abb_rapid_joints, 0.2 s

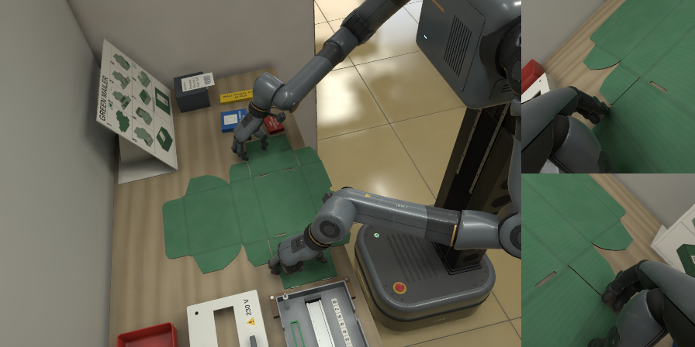R joints 17 35 -39 93 22 -60 34, 570 -190 822, -14 -1 -99, 98 15 -14, 48, tips 17 14 124, 27 79 124, 6 79 124, -13 41 67. L joints 7 38 -34 102 19 -58 33, 529 225 822, -10 1 -99, -99 13 11, 96, tips 17 13 122, 29 -106 123, 6 -105 125, -13 -40 67. Torso joints 752. Base. Camera 608 726 1776, -3 -65 -76, -98 19 -12
T_ROB_R: MoveAbsJ [17.4,34.8,-38.9,92.7,22.4,-59.7,34.2], vmax, fine, tool0;
T_ROB_R: g_MoveTo 48.2;
T_ROB_R: Set_thumb [17.1,14.5,123.7];
T_ROB_R: Set_index [26.5,79.4,124.4];
T_ROB_R: Set_middle [5.6,79.0,124.4];
T_ROB_R: Set_ring [-13.1,40.5,66.7];
T_ROB_L: MoveAbsJ [6.6,38.2,-33.5,101.8,18.7,-58.3,33.4], vmax, fine, tool0;
T_ROB_L: g_MoveTo 96.0;
T_ROB_L: Set_thumb [16.8,12.9,121.9];
T_ROB_L: Set_index [29.1,-106.2,123.4];
T_ROB_L: Set_middle [5.6,-105.3,124.5];
T_ROB_L: Set_ring [-13.1,-40.5,67.0];
Set_torso [751.6];
Set_base [0.0,0.0,0.0];

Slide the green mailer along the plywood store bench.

T_ROB_R: MoveAbsJ [12.8,36.5,-38.5,98.5,20.6,-60.9,35.6], vmax, fine, tool0;
T_ROB_R: g_MoveTo 48.0;
T_ROB_R: Set_thumb [17.1,14.2,123.7];
T_ROB_R: Set_index [26.5,78.6,124.7];
T_ROB_R: Set_middle [5.6,79.2,124.3];
T_ROB_R: Set_ring [-13.1,40.6,66.7];
T_ROB_L: MoveAbsJ [1.9,39.7,-33.0,107.0,17.2,-59.5,34.4], vmax, fine, tool0;
T_ROB_L: Set_thumb [16.9,12.6,122.0];
T_ROB_L: Set_index [29.1,-106.0,123.5];
T_ROB_L: Set_middle [5.6,-103.8,125.6];
T_ROB_L: Set_ring [-12.9,-40.5,66.9];
Set_base [0.1,0.0,0.0];
